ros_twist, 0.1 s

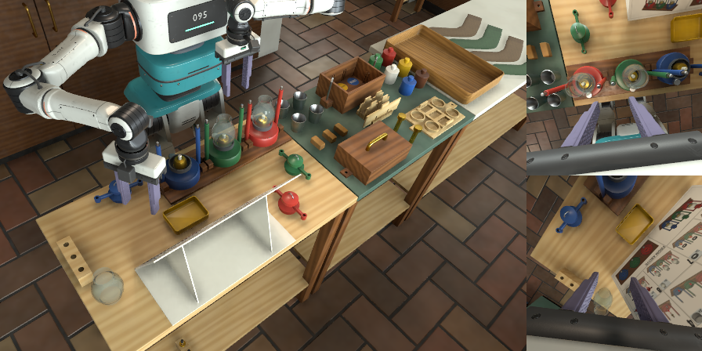R 493 -407 200, 2 -5 -100, 85 52 0, 66. L 287 37 227, 2 0 -100, 0 -100 0, 62. Base. Camera 1107 -633 1059, -45 47 -76, 63 77 10

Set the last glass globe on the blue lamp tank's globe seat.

right_twist: {linear: {x: 0.095, y: -0.220, z: -0.039}, angular: {x: -0.10, y: -0.06, z: -0.39}}
right_gripper: {position: 0.066}
left_twist: {linear: {x: -0.020, y: 0.036, z: 0.002}, angular: {x: -0.02, y: 0.01, z: -0.03}}
left_gripper: {position: 0.062}
cmd_vel: {linear: {x: 0.000, y: 0.000}, angular: {z: 0.00}}
